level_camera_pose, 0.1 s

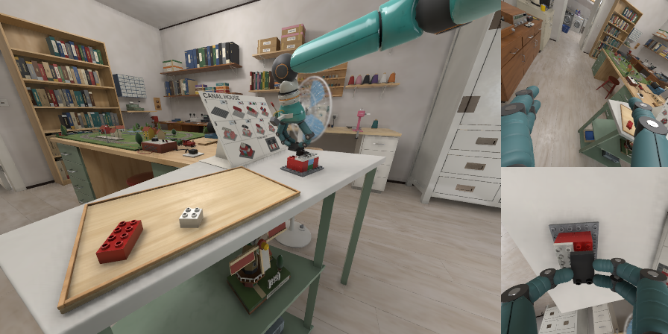R 155 117 564, 26 94 22, -62 -1 79, 25, tips 0 -23 130, 12 19 131, -12 19 131. L -332 -176 -351, -66 37 65, 54 -37 76, 126, tips 0 75 145, 12 -74 147, -12 -74 147. Base. Head -45 19. Camera 203, 0 32 95, 100 0 0
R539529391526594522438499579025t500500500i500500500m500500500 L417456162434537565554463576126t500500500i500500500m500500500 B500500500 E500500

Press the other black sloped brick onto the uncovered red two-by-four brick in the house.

R539531391527594523438499579010t500512494i500491496m500490496
